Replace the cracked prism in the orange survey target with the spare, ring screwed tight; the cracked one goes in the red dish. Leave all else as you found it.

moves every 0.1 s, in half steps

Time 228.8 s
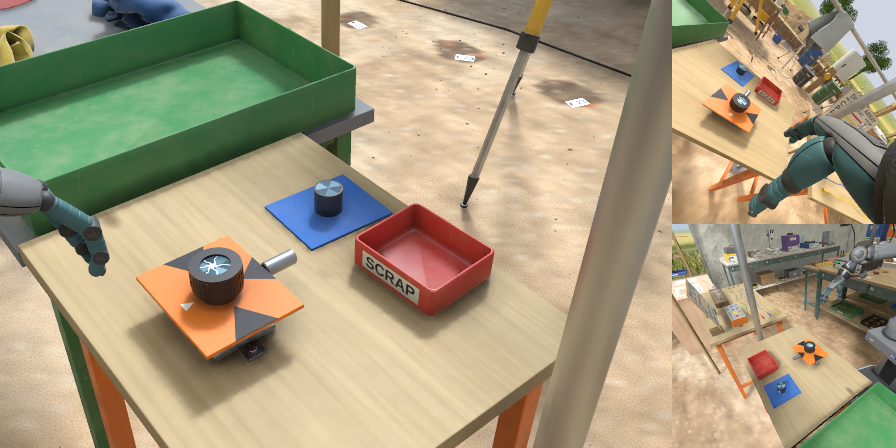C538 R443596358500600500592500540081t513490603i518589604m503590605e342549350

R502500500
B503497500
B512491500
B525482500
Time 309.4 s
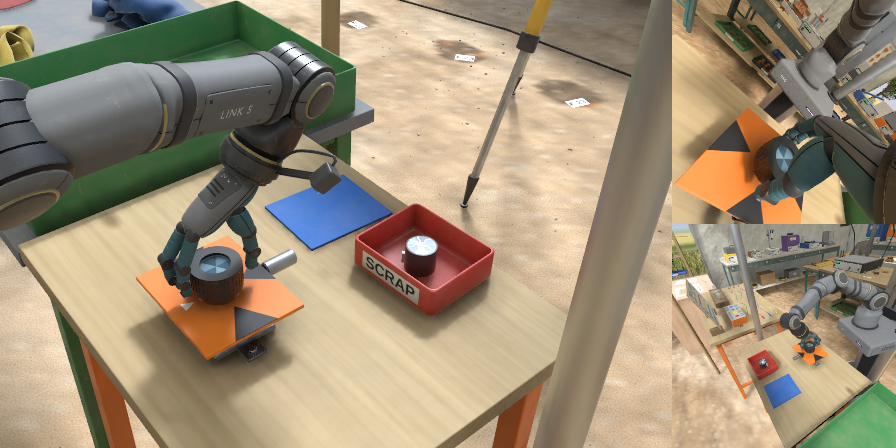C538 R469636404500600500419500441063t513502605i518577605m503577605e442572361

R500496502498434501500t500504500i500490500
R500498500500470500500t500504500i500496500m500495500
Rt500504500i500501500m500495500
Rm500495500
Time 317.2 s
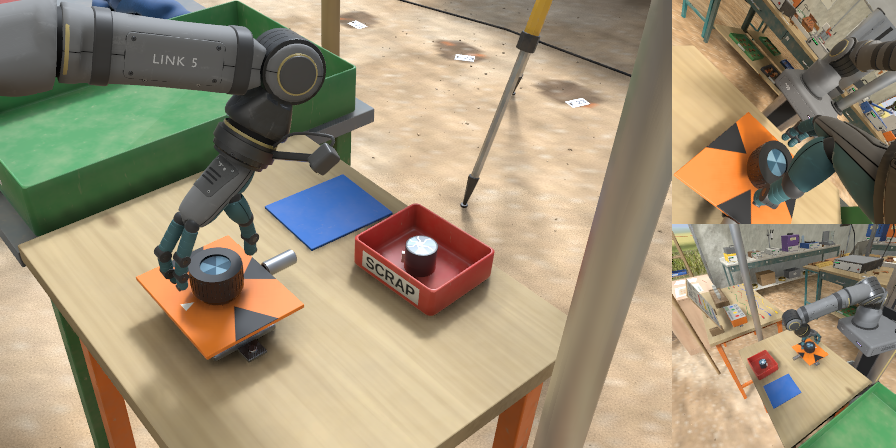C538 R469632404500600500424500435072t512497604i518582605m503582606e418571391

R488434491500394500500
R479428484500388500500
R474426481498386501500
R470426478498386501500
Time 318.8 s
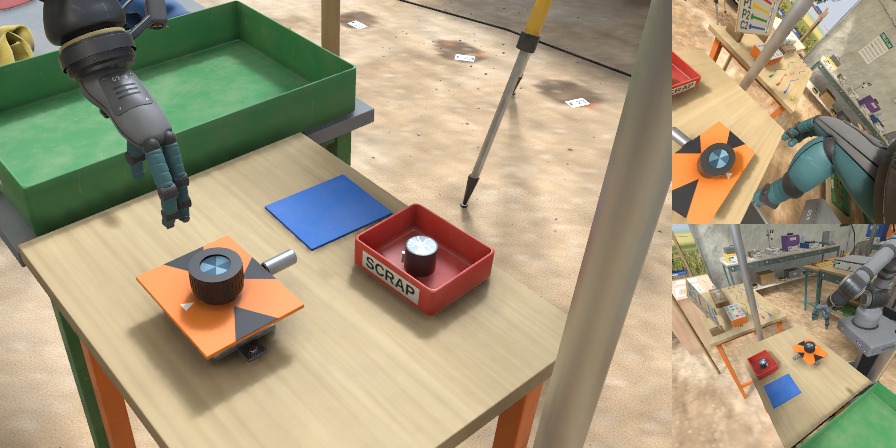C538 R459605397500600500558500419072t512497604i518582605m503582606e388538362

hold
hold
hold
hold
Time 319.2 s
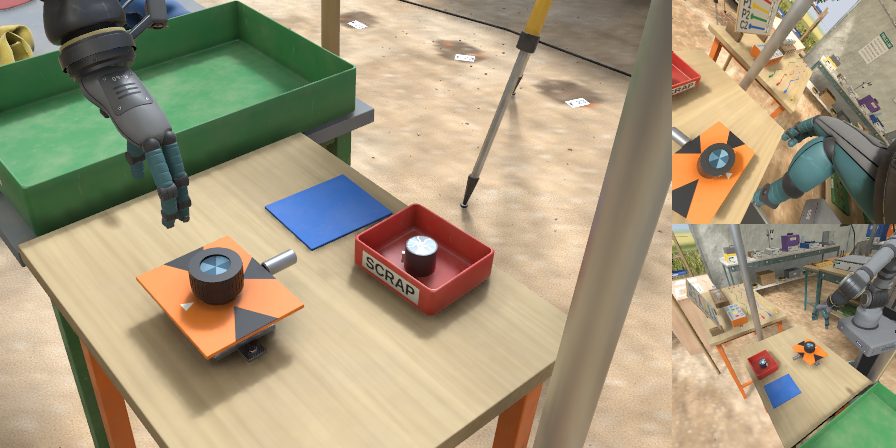C538 R459605397500600500558500419072t512497604i518582605m503582606e388538362

done
